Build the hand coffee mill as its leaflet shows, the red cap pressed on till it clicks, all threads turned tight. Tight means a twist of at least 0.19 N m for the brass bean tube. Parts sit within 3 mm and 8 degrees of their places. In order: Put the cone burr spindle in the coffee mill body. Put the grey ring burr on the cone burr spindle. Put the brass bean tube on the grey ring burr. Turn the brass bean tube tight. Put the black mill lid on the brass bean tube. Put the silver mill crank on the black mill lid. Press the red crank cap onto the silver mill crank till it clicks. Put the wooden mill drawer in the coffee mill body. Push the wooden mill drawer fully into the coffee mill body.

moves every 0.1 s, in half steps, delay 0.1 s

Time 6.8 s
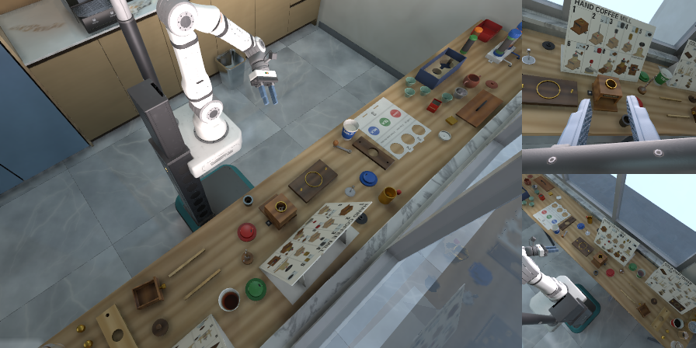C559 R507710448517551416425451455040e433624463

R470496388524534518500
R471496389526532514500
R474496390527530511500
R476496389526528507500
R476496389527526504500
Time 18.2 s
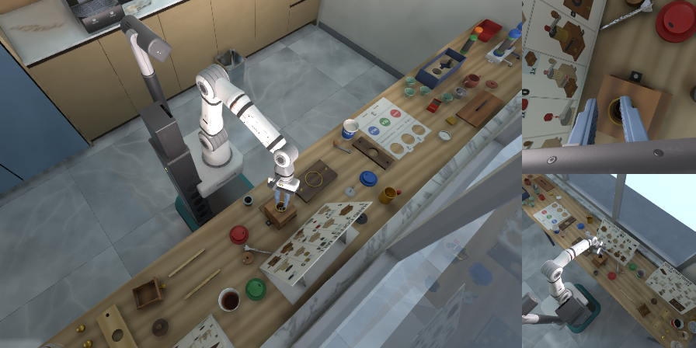C559 R519761370498593463420521557026e458680453

R484520472506588469500
R484520472504588471500
R484520472504590473500
R485522474504590473500
R485522474504590473500
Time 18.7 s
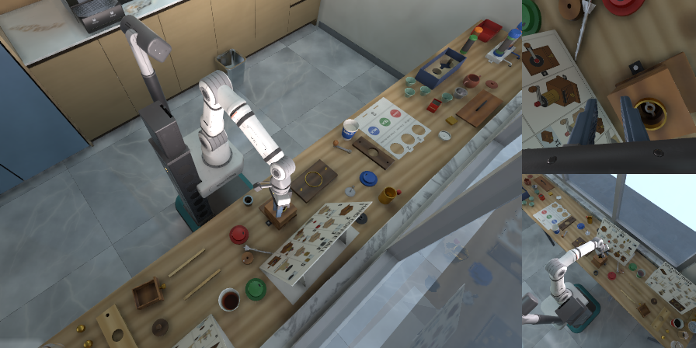C559 R515766363495595470490530595026e461682446

R483520475503590476500
R485520474504590478500
R485520474503590479500
R484520472503590479500
R484520472501590480500
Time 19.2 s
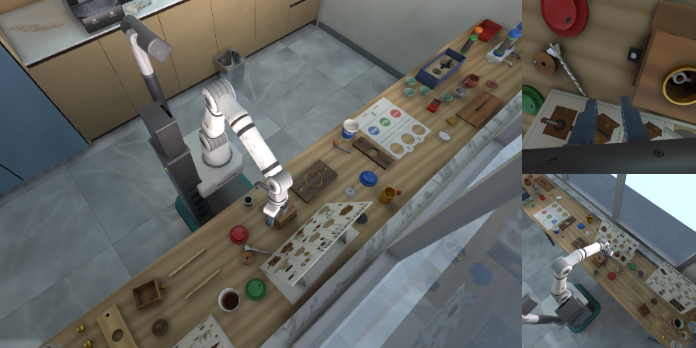C559 R511772356494597478572520567026e463684439

R484522472502592482500
R485520474502592482500
R485522474503592483500
R485520474502592484500
R483522475501592487500
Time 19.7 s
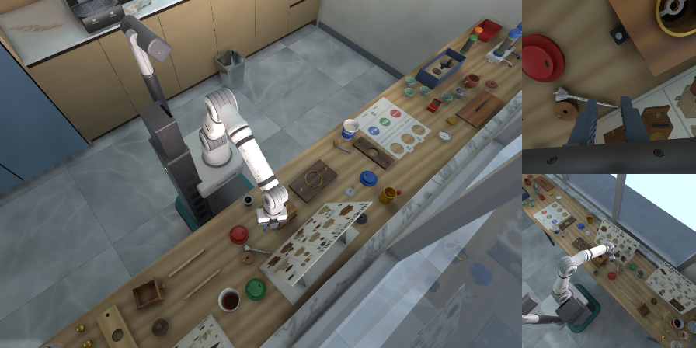C559 R507778349494599485600505493026e465688431

R485520474502592489500
R485520474502592489500
R484520472502592489500
R485520474502592492500
R484522472503594493500
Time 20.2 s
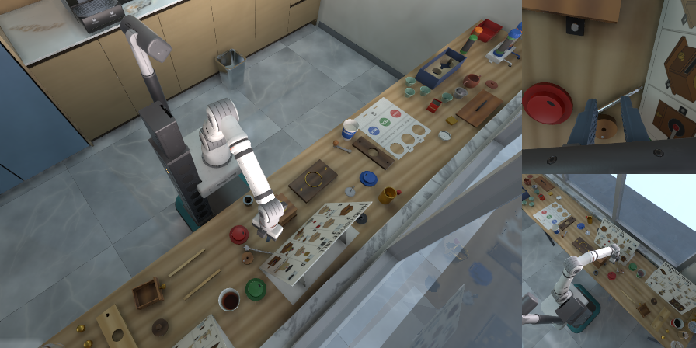C559 R503782343494599492570498428026e466692422

R485522474503594493500
R485520474501592494500
R486518476502586496500
R489516481503570498500
R492512484502552499500
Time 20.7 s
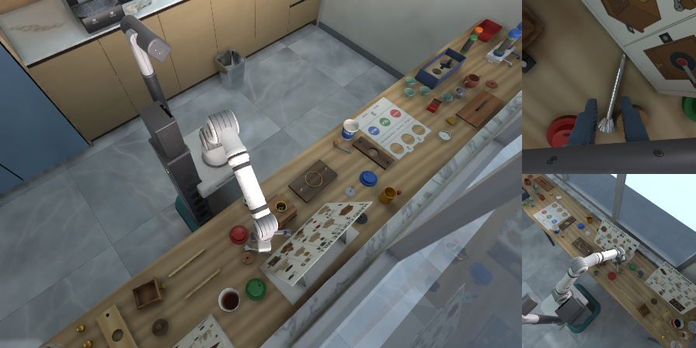C559 R500787336495600499498499400026e467697414

R496506493500528500500
hold
hold
hold
R503514501
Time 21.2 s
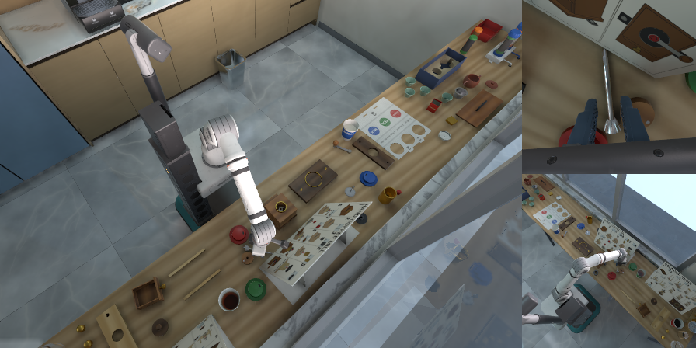C559 R499789335495600500480500402026e467697413

R503530501500498500500
R503544501
R503544501
R501536502
R501526502
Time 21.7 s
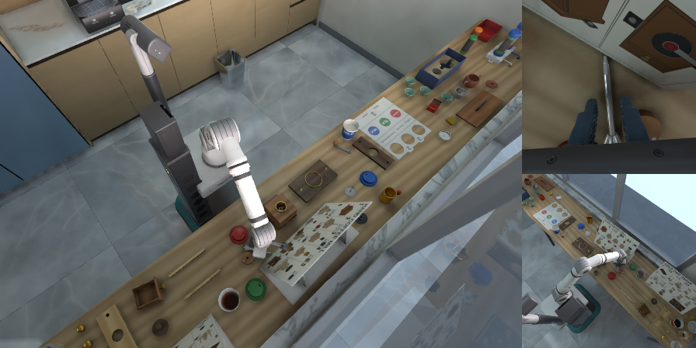C559 R500798335495600501481500402026e468700410

R500514500
hold
hold
R500502500
R500502500500500500474
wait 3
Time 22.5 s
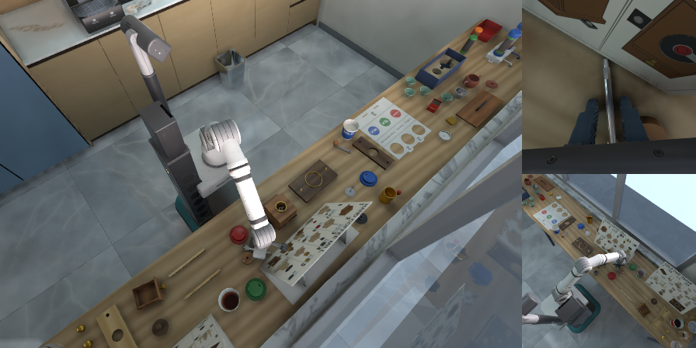C559 R500799335495600501481500402011e468700410

hold
hold
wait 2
R500484500498500497500
R502468499496500491500
R506456501495500479500
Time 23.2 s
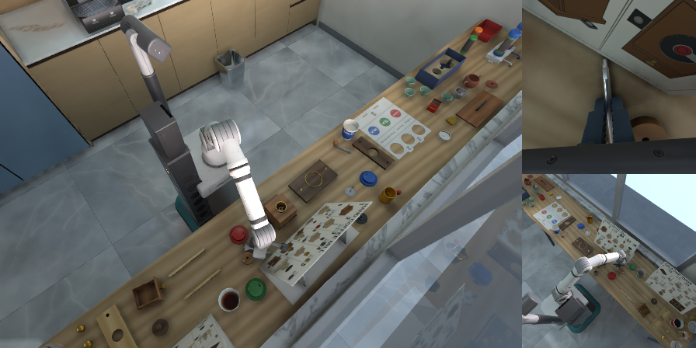C559 R500798335497600500481499402007e467699411

R509456503495500467500
R512456507493500461500
R511458512493502461500
R513460515493500461500
R511460517492500460500
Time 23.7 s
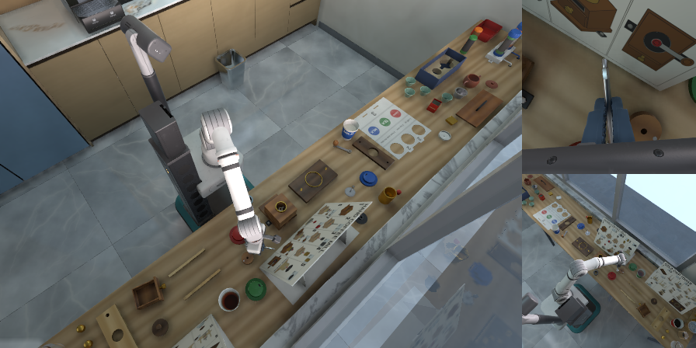C559 R502787337526596494480500402007e459691420

R512460521492500460500
R511464524493500461500
R512466528493498461500
R513466530493498461500
R511466531492498460500
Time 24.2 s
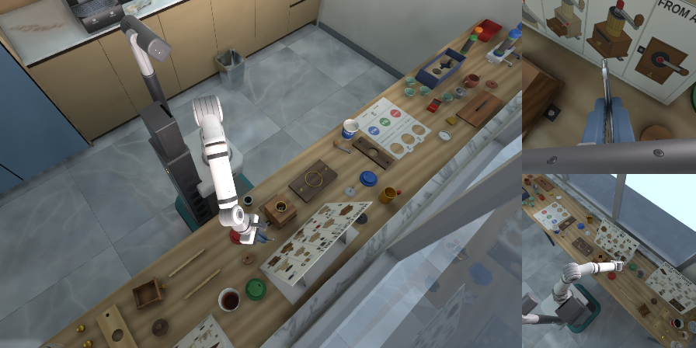C559 R505778343557581488481499402007e452686429

R511468531492498460500
R510468532495496460500
R511468534495496460500
R512468535495496460500
R512470535495498460500
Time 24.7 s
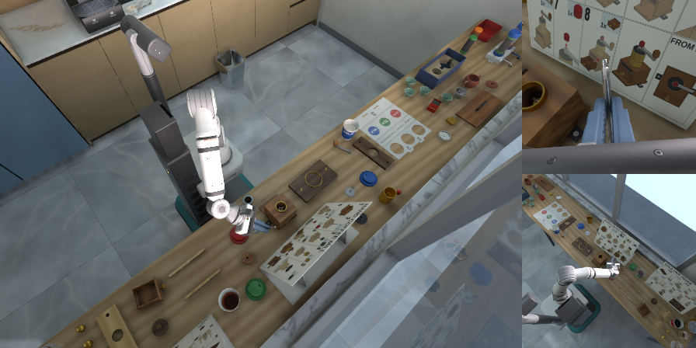C559 R508769352584553486484499401007e448684434

R511468534495498460500
R509468535492496460500
R507468536492496460500
R507470536495496460500
R507470536498496461500
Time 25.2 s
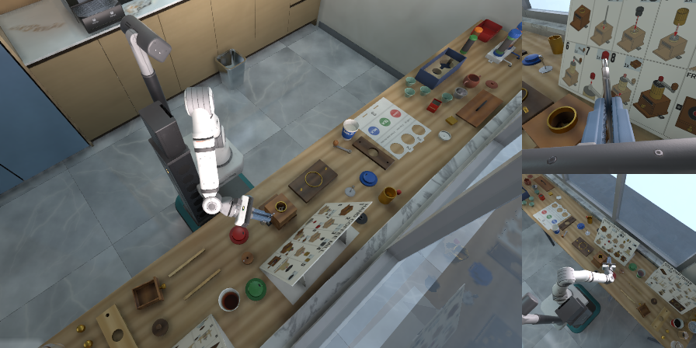C559 R510762360596523486485499401007e446684433

R506470534496496462500
R505474525496496469500
R503482519497498478500
R502490511499498488500
hold
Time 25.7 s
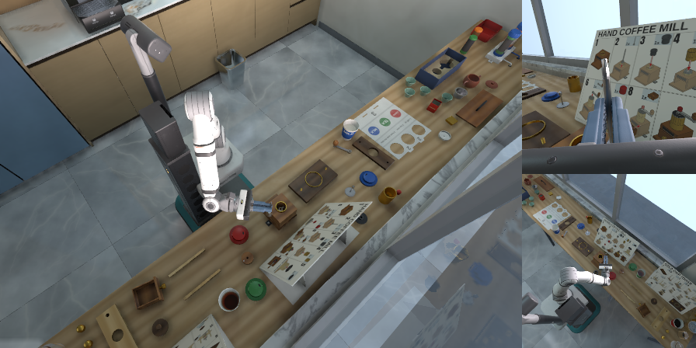C559 R511755367599496488488499401007e447685430

hold
hold
R515500512
R532500526
R551498543
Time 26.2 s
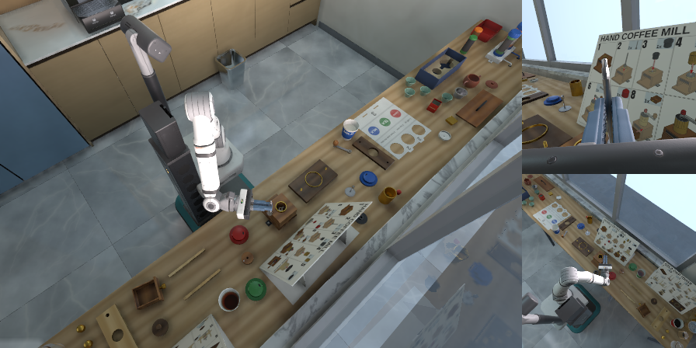C559 R513755368599496488488500401007e448685431

R557502549
R545522538
R525540519
R509548506
R502542503
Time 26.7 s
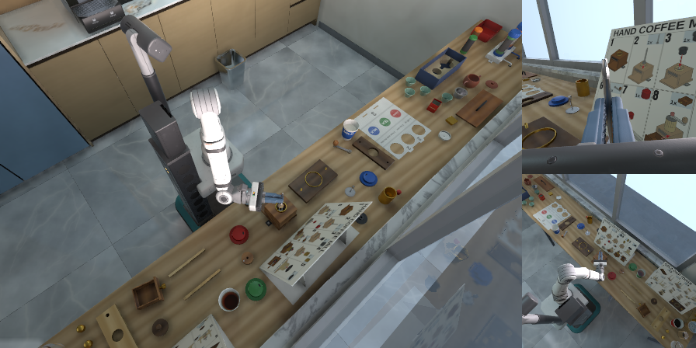C559 R523760376599496488488500401007e453686430

R498526501
hold
hold
hold
R500506500
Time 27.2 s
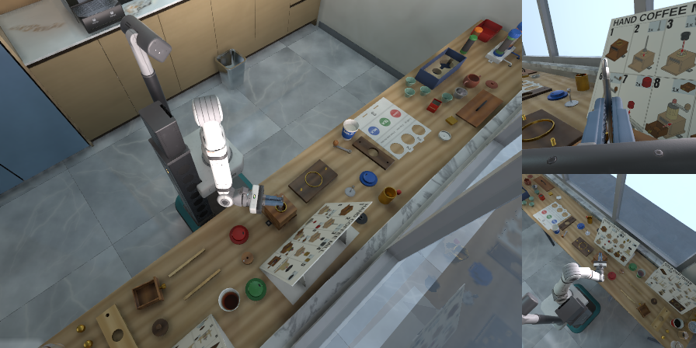C559 R523765376599496488488500401007e453687427

R500512500
R500516500
R500514500
R500512500500500500500
hold
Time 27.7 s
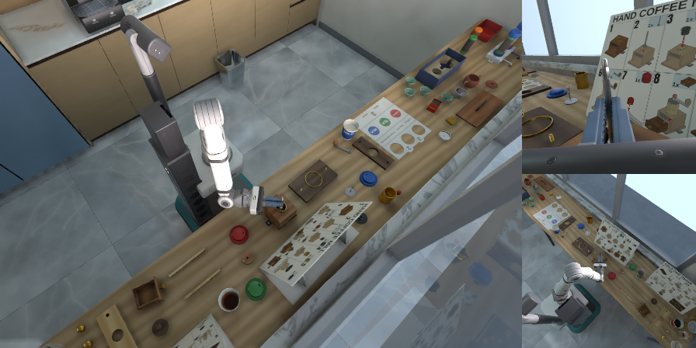C559 R523768376599495488488499401007e454689423

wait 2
R500498500500502500525
hold
R498500501500500500500
hold
R500500500
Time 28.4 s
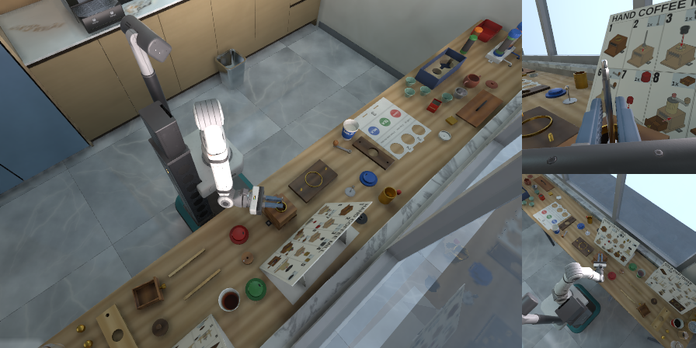C559 R523768376599495488488500401024e454689423

hold
hold
hold
hold
R496498501
R478496503
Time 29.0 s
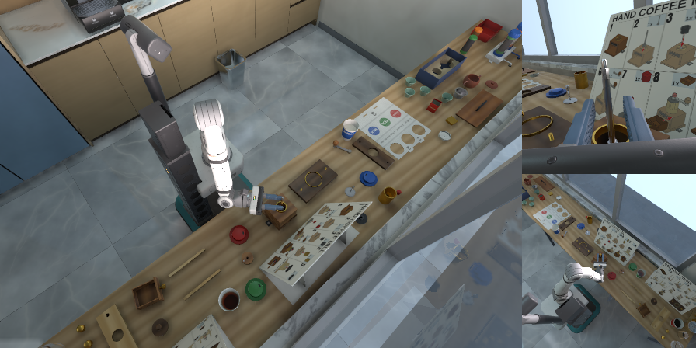C559 R523768376599495488488500401032e454689423

R460492505496500501540
R460488505473502511500
R475488502450502522500
R488486503434502530500
R494488502427500532500
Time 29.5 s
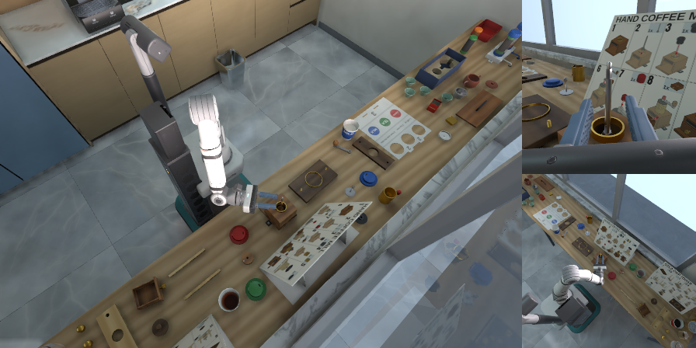C559 R516766377599502487488475404046e449684432

R494488502424496534500
R494488502425494536500
R489490502425492536500
R489492505426488538500
R484496506426486538500
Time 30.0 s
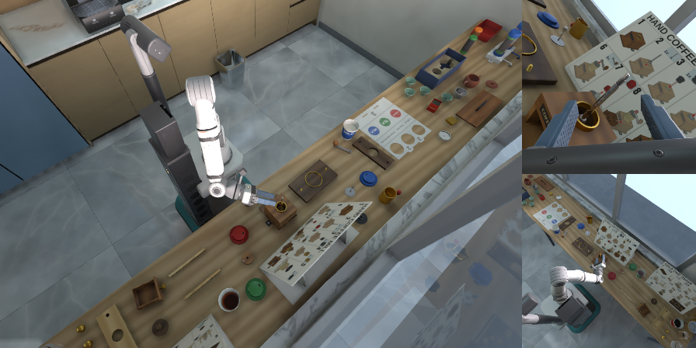C559 R514763378596522482507420440072e446680448

R484498508429482538500
R481504508429480538500
R483508507430478540500
R481510508431474541500
R481510508434472542500
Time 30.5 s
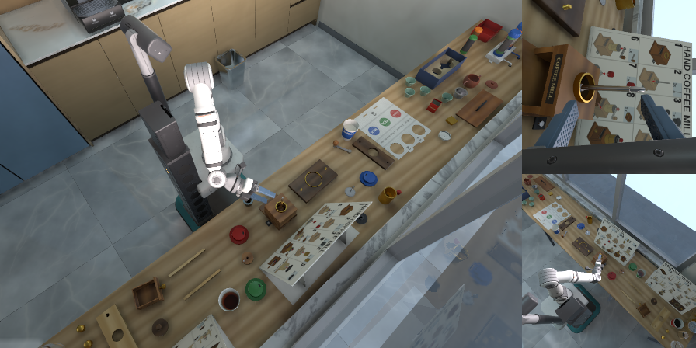C559 R510764380588541477543410501072e444678461

R481510508436470541500
R483512507437466542500
R483514507438464544500
R483514507441462545500
R481514508444460545500
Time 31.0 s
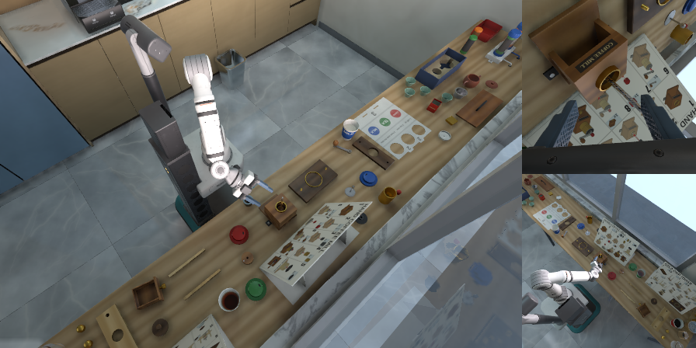C559 R505768382575560472561454564072e442678470

R483514507446458546500
R483514507449454546500
R483512507452452547500
R482512505452450547500
R483514507455450547500
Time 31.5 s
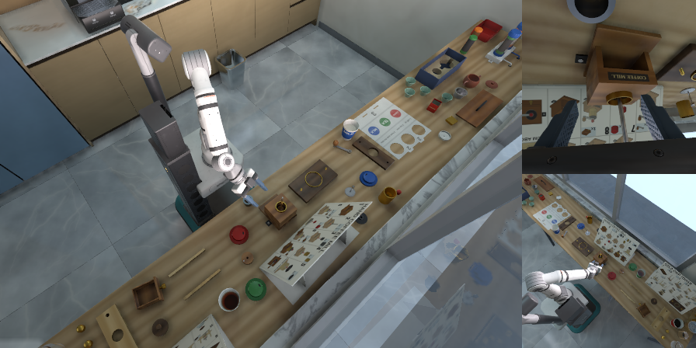C559 R500771384559574468535512593072e439678475

R481516508458448548500
R481514508461446550500
R481512508464444551500
R483512507466444550500
R483514507470442549500
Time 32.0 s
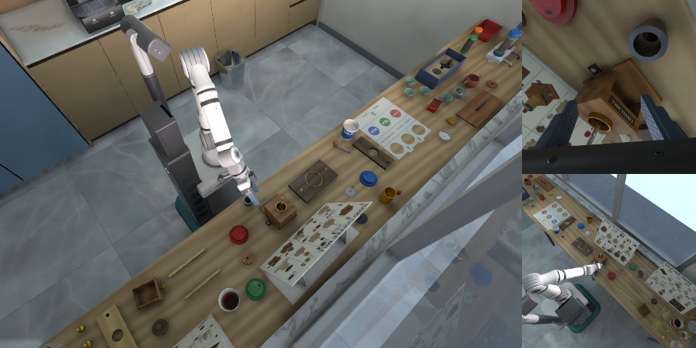C559 R495775386540584464477547585072e437678478

R481514508474440551500
R481512508477440552500
R481512508480440552500
R481512508483438553500
R480512506485436553500
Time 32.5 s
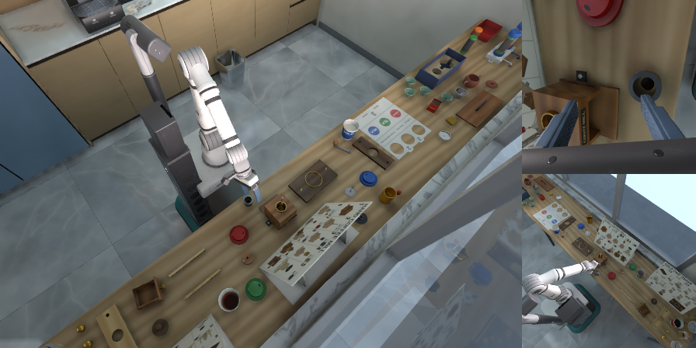C559 R490778387519591463420536547072e437678476

R480512506489438551500
R483510507492442549500
R486508507495452539500
R489506505497464528500
R494504502500482514500
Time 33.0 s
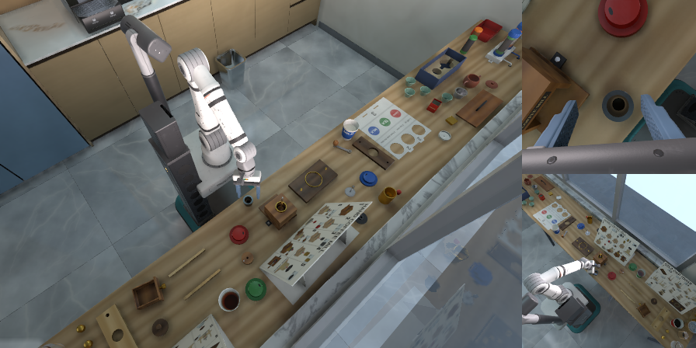C559 R486780389503592461400505505072e437678474

R498502501502494506500
R500500500
hold
R500502500
R500514500
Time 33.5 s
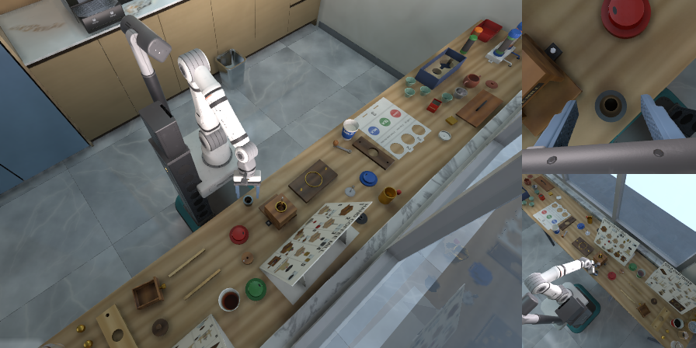C559 R486781389501593462400500500072e438678473

R498528501
R498540501
R500546500
R500542500
R500530500
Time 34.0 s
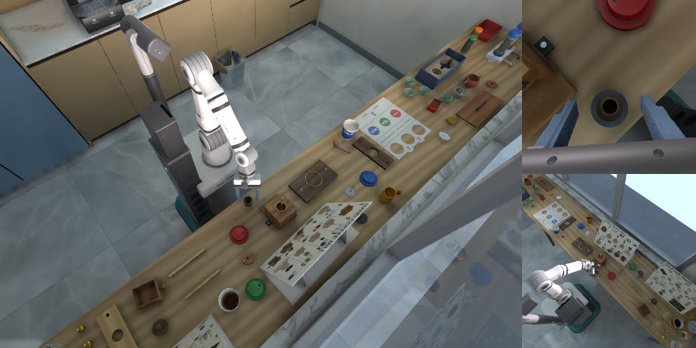C559 R486790389500593462400500500072e442678468

R501516502
hold
R500500500
hold
R500498500500500500460
